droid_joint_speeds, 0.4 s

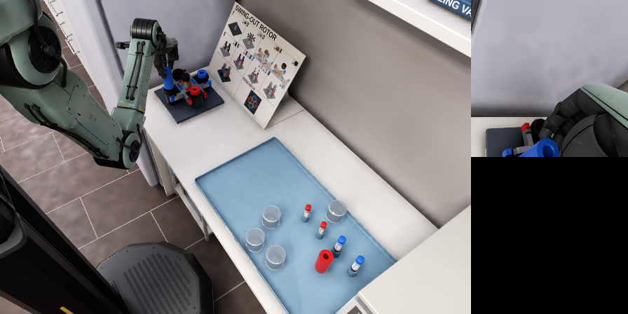R joints -43 12 109 2 -83 -4, 475 400 176, 2 1 -100, 69 73 2, 29, tips 20 31 149, 31 79 150, 8 79 150, -14 51 68. Torso joints 684. Base. Camera 91 -565 949, 36 51 -79, 81 -59 -2

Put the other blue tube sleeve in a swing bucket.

[0.00, -0.04, -0.13, 0.01, 0.14, -0.01, 0.88, 0.000, 0.000, 0.000, 0.000, 0.000, 0.000, 0.000, 0.000, 0.000, 0.000, 0.000, 0.000, 0.000, 0.000, 0.000, 0.000]
